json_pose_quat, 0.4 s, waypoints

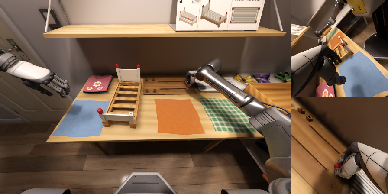R 739 -328 806, -1 1 -100, 97 22 -1, 7, tips 16 34 134, 17 67 135, 7 47 70, -11 45 62. L 445 394 982, 14 0 -99, -1 100 0, 49, tips 13 -18 134, 25 -84 135, 6 -83 135, -11 -84 131. Base. Head 0 45. Camera 136 1 1277, 70 0 -71, 0 -100 0
{"right": {"position": [0.739, -0.328, 0.806], "rotation": [0.005, -0.623, -0.782, 0.000], "gripper": 0.007, "thumb": [0.016, 0.034, 0.134], "index": [0.017, 0.067, 0.135], "middle": [0.007, 0.047, 0.070], "ring": [-0.011, 0.045, 0.062]}, "left": {"position": [0.445, 0.394, 0.982], "rotation": [0.072, -0.006, 0.997, -0.001], "gripper": 0.049, "thumb": [0.013, -0.018, 0.134], "index": [0.025, -0.084, 0.135], "middle": [0.006, -0.083, 0.135], "ring": [-0.011, -0.084, 0.131]}, "base": [0.000, 0.000, 0.000], "head": [0.001, 0.786]}

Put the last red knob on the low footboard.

{"right": {"position": [0.738, -0.327, 0.828], "rotation": [0.005, -0.622, -0.783, 0.000], "gripper": 0.000, "thumb": [0.017, 0.047, 0.131], "index": [0.019, 0.055, 0.132], "middle": [0.007, 0.048, 0.068], "ring": [-0.011, 0.046, 0.061]}, "left": {"thumb": [0.014, -0.019, 0.134], "index": [0.025, -0.083, 0.135]}}
